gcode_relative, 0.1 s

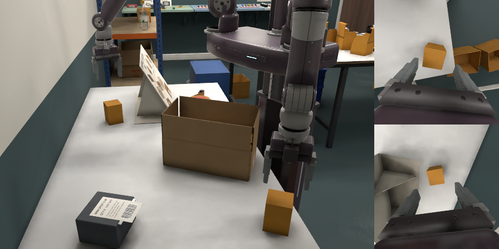R 420 -490 980, -1 0 -100, 99 -14 -1, 88. L 328 389 909, -1 -1 -100, -60 80 0, 88. Base. Camera 929 812 1397, -52 -74 -43, -82 58 -1

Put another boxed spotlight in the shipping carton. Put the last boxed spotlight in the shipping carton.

T1 G91 G1 X-1.0 Y0.3 Z-21.7 A-0.1 B-0.3 C0.0 S87.5
